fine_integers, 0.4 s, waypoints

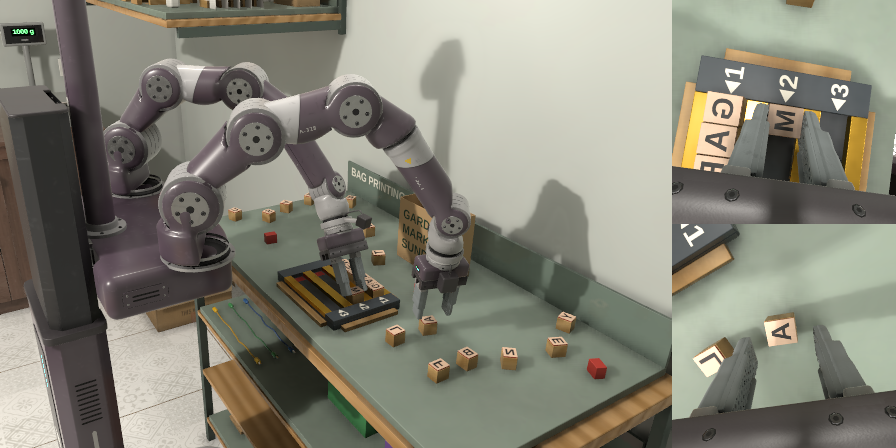R 477 -355 878, 5 17 -98, 96 -29 -1, 52. L 398 -190 867, 0 -51 -86, -100 1 0, 29. Base. Camera -264 -1144 1526, 50 77 -40, 84 -53 2
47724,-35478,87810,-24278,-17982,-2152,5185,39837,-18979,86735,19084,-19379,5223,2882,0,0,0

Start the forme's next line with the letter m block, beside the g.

47745,-35496,87787,-24272,-17975,-2155,5185,39839,-19272,86263,19093,-19375,5231,27,-1,-16,0
